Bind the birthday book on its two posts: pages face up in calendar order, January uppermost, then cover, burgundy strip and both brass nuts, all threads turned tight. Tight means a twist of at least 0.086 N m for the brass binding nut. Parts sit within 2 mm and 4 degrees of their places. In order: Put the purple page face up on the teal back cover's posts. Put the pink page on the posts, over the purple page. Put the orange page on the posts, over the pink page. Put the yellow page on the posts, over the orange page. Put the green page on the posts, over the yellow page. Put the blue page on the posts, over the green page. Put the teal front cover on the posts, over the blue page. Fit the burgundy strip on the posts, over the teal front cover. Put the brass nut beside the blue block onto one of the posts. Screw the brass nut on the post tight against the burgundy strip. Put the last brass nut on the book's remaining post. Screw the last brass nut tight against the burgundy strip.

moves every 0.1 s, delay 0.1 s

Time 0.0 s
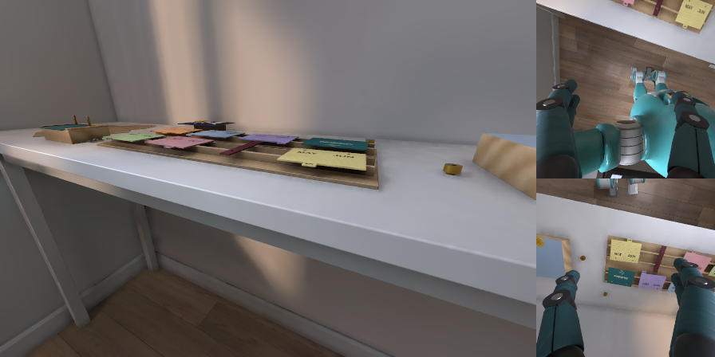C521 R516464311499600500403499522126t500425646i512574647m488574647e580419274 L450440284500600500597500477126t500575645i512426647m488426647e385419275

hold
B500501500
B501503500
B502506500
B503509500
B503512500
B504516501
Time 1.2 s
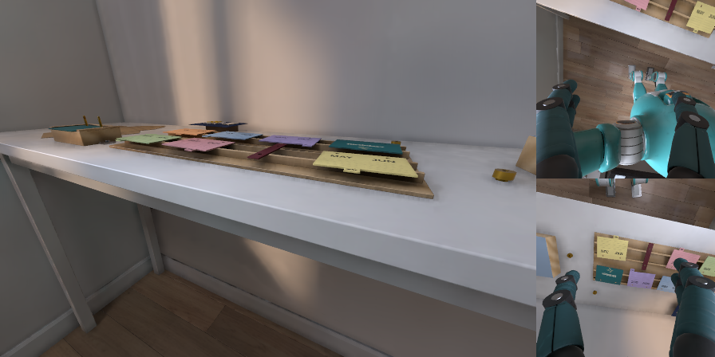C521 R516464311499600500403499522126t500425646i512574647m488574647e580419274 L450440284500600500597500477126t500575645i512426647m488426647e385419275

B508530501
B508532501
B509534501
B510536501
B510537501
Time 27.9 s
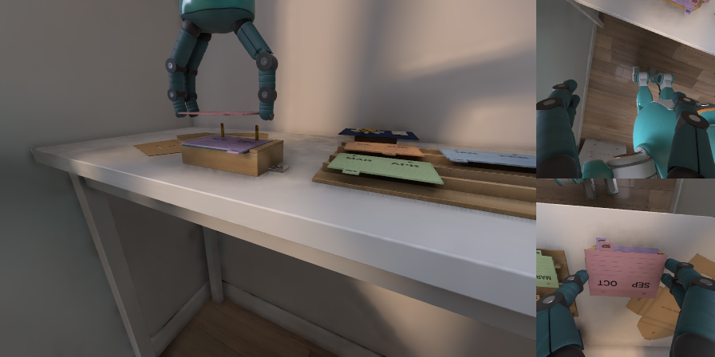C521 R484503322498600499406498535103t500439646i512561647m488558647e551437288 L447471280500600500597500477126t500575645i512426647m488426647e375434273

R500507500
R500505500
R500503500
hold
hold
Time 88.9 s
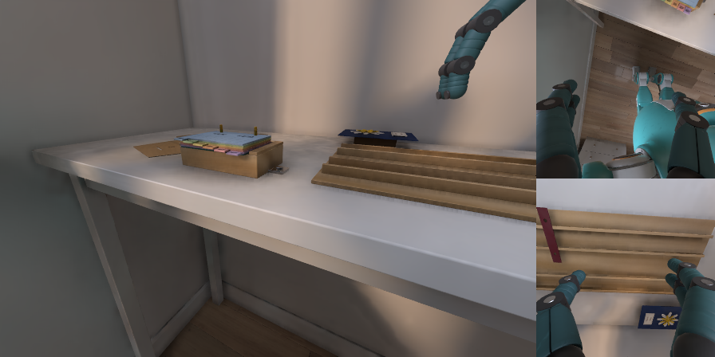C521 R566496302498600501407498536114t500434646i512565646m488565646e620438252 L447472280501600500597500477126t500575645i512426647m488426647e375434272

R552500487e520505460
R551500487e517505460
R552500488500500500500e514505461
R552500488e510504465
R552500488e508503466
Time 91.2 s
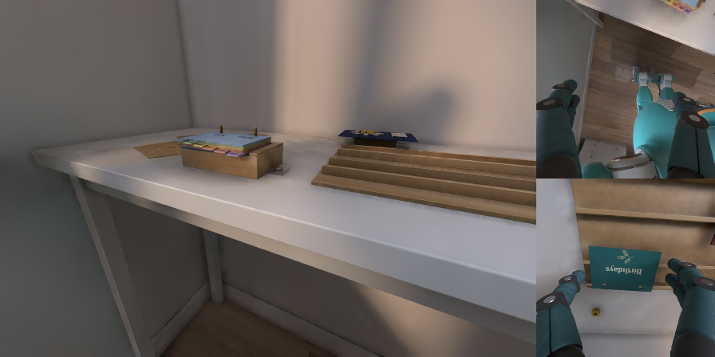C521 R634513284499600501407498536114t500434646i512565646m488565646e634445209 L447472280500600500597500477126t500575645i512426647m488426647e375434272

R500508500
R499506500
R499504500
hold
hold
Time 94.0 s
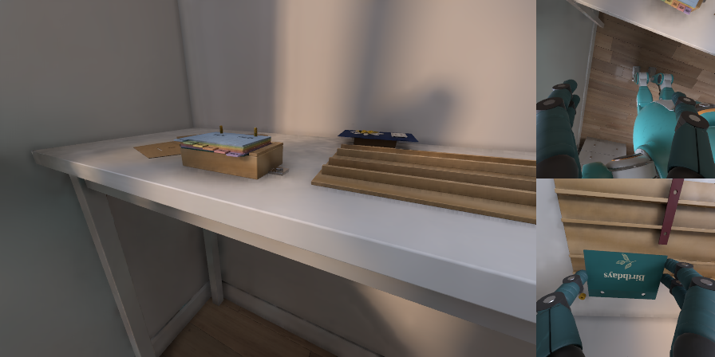C521 R618497288499600502406498535103t500438646i512560647m488557647e633443214 L447472280500600500597500477126t500575645i512426647m488426647e375434272

R447498513
R447500512
R447500513
R447500513e486493539
R446500513
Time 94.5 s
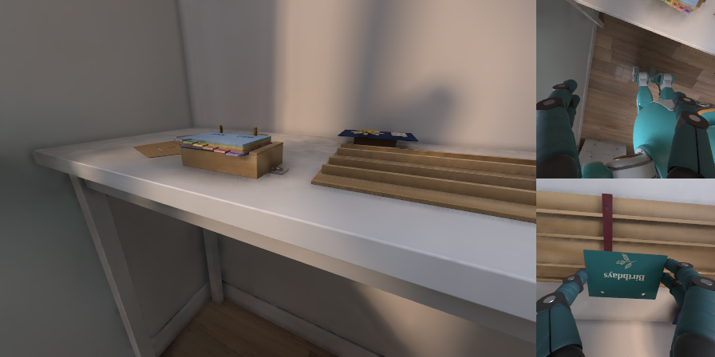C521 R589496295499600501406498535103t500438646i512560647m488557647e630441232 L447472280500600500597500477126t500575645i512426647m488426647e375434272

R447500513
R447501513
R447500514
R447499514e469494540
R448500513500500500500e465493538
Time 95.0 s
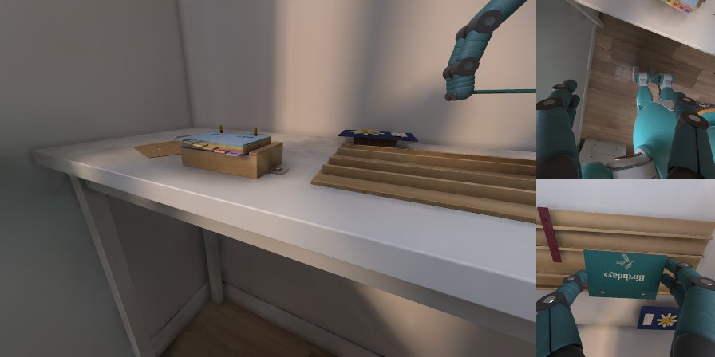C521 R560496303498600501406498535103t500438646i512560647m488557647e618439255 L447472280500600500597500477126t500575645i512426647m488426647e375434272

R447500513e462495537
R446500513e460498535
R447500514500499501500e457496531
R447500514
R447500514
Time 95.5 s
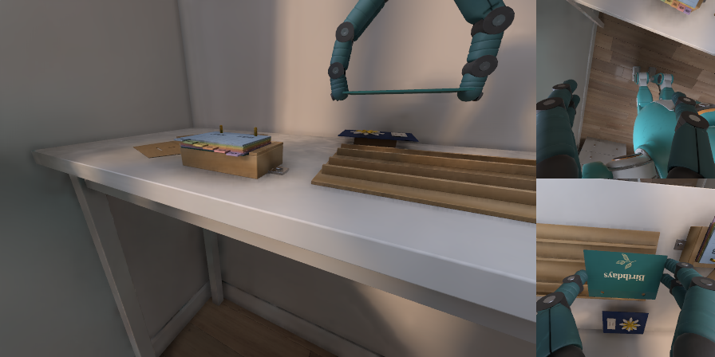C521 R531496310498600500406498535103t500438646i512560647m488557647e598436274 L447472280500600500597500477126t500575645i512426647m488426647e375434272

R447500513
R447500513
R447502513e448501515
R447504513e447501511
R451508513
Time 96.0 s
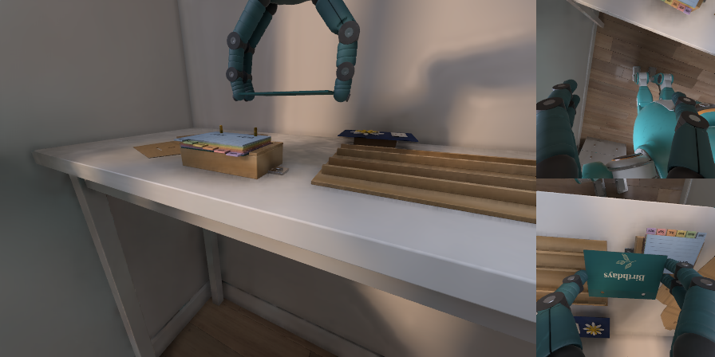C521 R502496318498600499406498535103t500438646i512560647m488557647e571437286 L447472280500600500597500477126t500575645i512426647m488426647e375434272

R456512511
R471518507
R486520504
R496517502
R499511500
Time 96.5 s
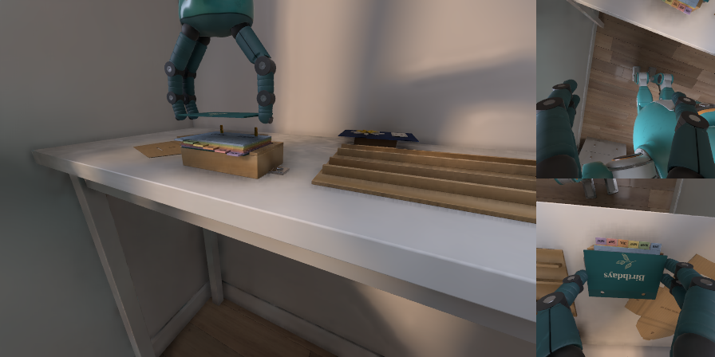C521 R484504322498600499406498535103t500438646i512560647m488557647e552442289 L447472280500600500597500477126t500575645i512426647m488426647e375434272

R500507500
R501505500
hold
hold
R500500500
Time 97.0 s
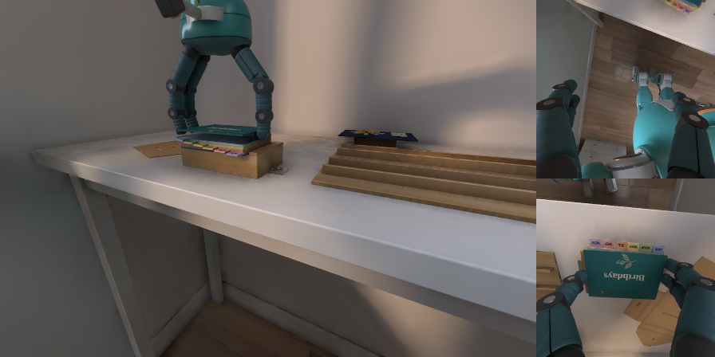C521 R483508322498600500406498535103t500438646i512560647m488557647e552444290 L447472280500600500597500477126t500575645i512426647m488426647e375434272

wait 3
R499500500500501500500
hold
R500501500
R500502500
R500503500
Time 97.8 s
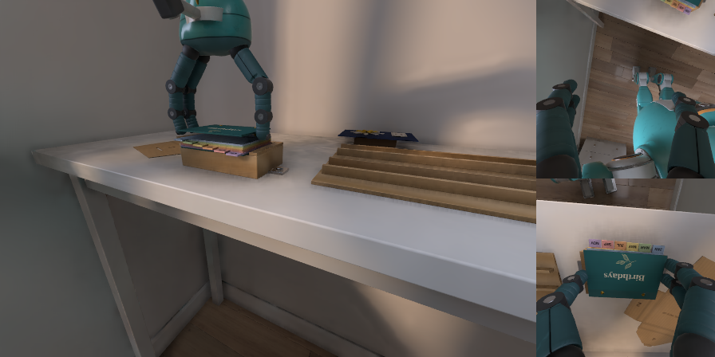C521 R483508322498600500406498535103t500438646i512560647m488557647e552444290 L447472280500600500597500477126t500575645i512426647m488426647e375434272

R500504500
R500504500
hold
hold
hold
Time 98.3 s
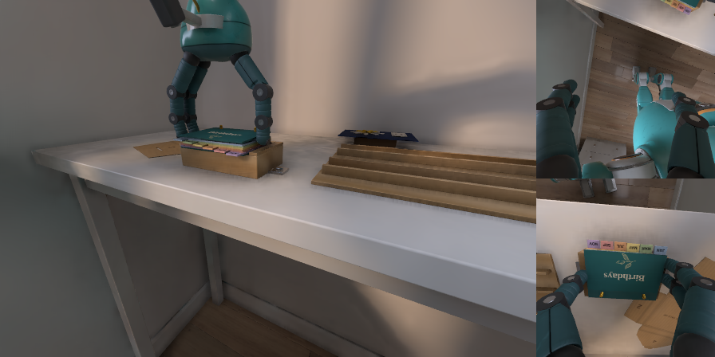C521 R483509322498600500406498535103t500438646i512560647m488557647e552445290 L447472280500600500597500477126t500575645i512426647m488426647e375434272

hold
hold
R500500500500499500500
Re499498500
R500501500500498500500
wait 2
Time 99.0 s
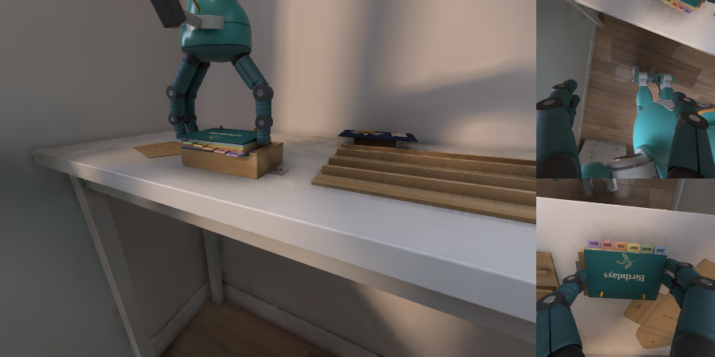C521 R483510322498600500406498533103t500438646i512560647m488557647e551445290 L447472280500600500597500477126t500575645i512426647m488426647e375434272

hold
hold
R500500500
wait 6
R500500500500501500500
hold
R500500500500500500500
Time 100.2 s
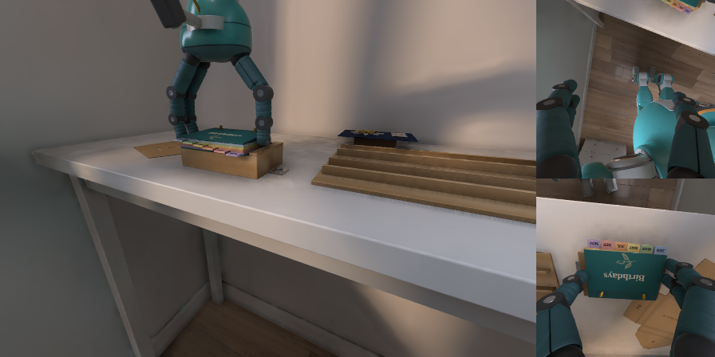C521 R483510322498600500406498534103t500438646i512560647m488557647e551445290 L447472280500600500597500477126t500575645i512426647m488426647e375434272

hold
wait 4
R500499500
R500498500
hold
hold
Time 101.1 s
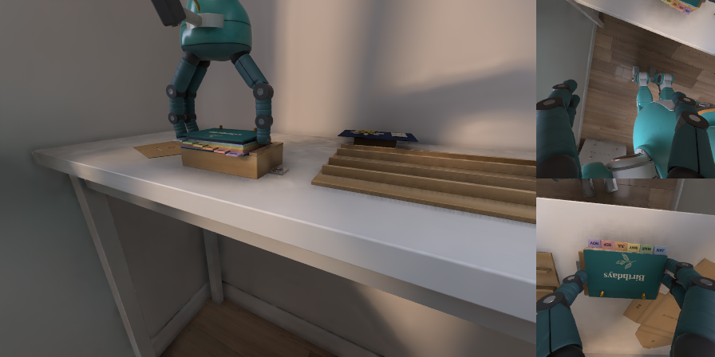C521 R483509322498600500406498534103t500438646i512560647m488557647e552445290 L447472280500600500597500477126t500575645i512426647m488426647e375434272

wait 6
R500500500500501500500
hold
hold
R500501500
R500502500
hold
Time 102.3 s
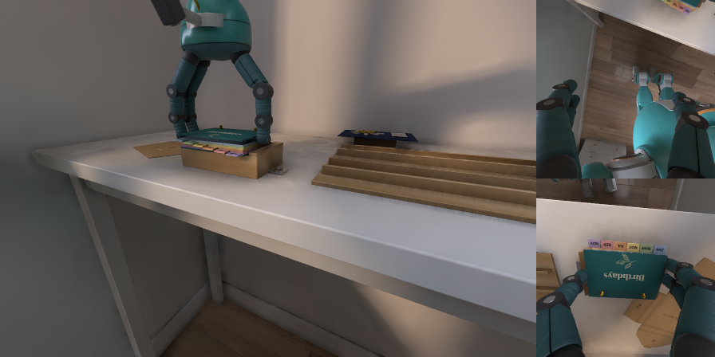C521 R483509322498600500406498535103t500438646i512560647m488557647e552445290 L447472280500600500597500477126t500575645i512426647m488426647e375434272

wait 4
R500501500
hold
R500501500i500494500m500495501
R500501500
hold
hold
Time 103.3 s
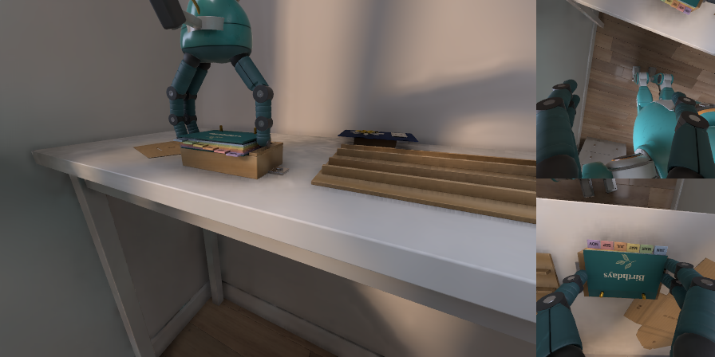C521 R483510322498600500406498535103t500438646i512560646m488557647e552445290 L447472280500600500597500477126t500575645i512426647m488426647e375434272

Rt500506501
Rt500503501i500497501m500498501
Rt500497501i500500502m500501501
Rt500491501i500509502m500511501
Rt500490500i500512500m500515499
Rm500512499
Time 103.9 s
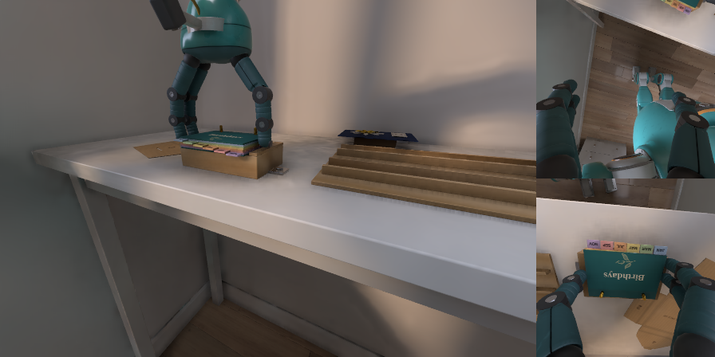C521 R483510322498600500406498535110t500434647i512563647m488560648e552445290 L447472280500600500597500477126t500575645i512426647m488426647e375434272

Ri500506499m500507499
Rt500497499
hold
R500499500
R500493500
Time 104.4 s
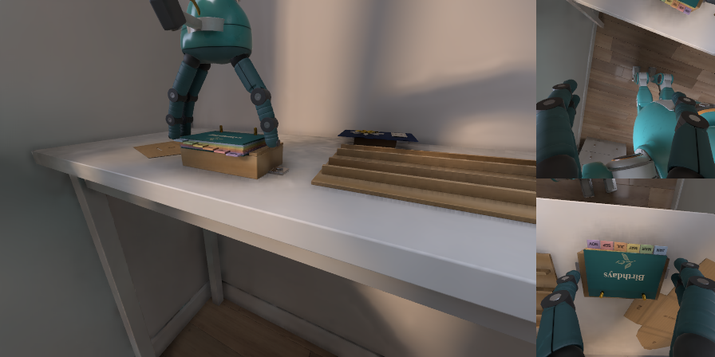C521 R483510322498600500406498535126t500425646i512574646m488574647e552445290 L447472280500600500597500477126t500575645i512426647m488426647e375434272

R501485500t500505500i500495500m500496500
R507477498t500513500i500488500m500488500
R516473494t500512500i500488500m500488500e515480495
R530477488t500510500i500489500m500489500
R542484483500501500500t500507500i500489500m500489500
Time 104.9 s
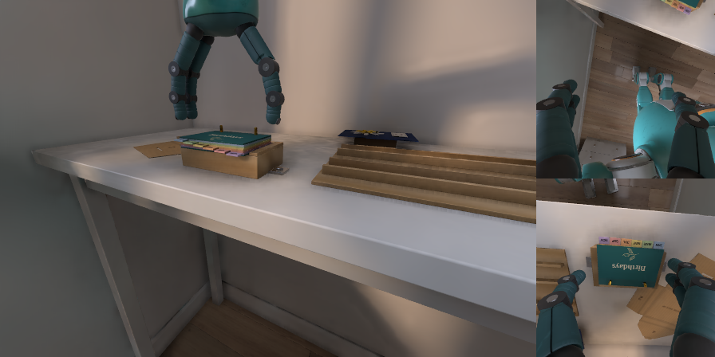C521 R486501321498600500406498535110t500436646i512563647m488563647e555440288 L447472280501600500597500477126t500575645i512426647m488426647e375434272

R549491480t500505500i500488500m500489500
R551496480499502499500t500505500i500489500m500489500
R551498480t500506499i500489497m500489498e549493483
R550499480499502499500t500507500i500488493m500489494
R550500480t500508500i500487487m500488488
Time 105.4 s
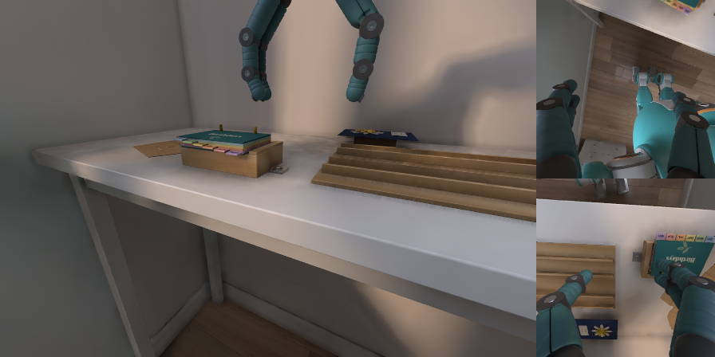C521 R511496311498600500407498537085t500445646i512547646m488547646e581435282 L447471280501600500597499477126t500575645i512426647m488426647e375434272

R550501480499501499500t500509498i500488487m500488486
R550500480499502499500t500509495i500489491m500489490
R550500480t500509491i500490496m500489495e542500467
R550500480499501500500t500510488i500492498m500491498e541500462
R551500480499501500500t500511488e540502458
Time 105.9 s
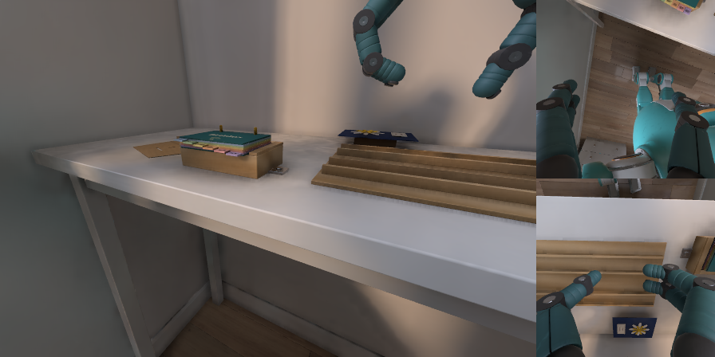C521 R538496300499600500408499539052t500459641i512528631m488528631e606435267 L447472280501600500597499477126t500575645i512426647m488426647e375434272

R551500480499502499500t500509493i500497500
R550500480500502499500t500507497
R549501480t500506499
R549501480500501499500t500505500
R549505481499502499500t500505500
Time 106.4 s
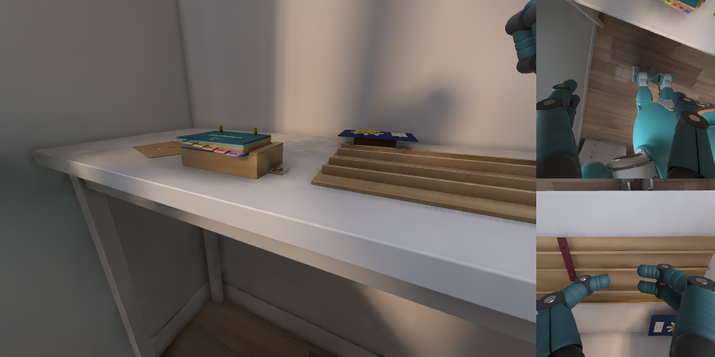C521 R566496289499600500409499542032t500473629i512522631m488523630e625438243 L447472280501600500597499477126t500575645i512426647m488426647e375434272

R548509481t500506499i500498499m500498499
R545518483500501500500t500500499i500499500m500499500
R539526485500501500500t500499500i500501500
R525531490i500501500
R512530495t500500501
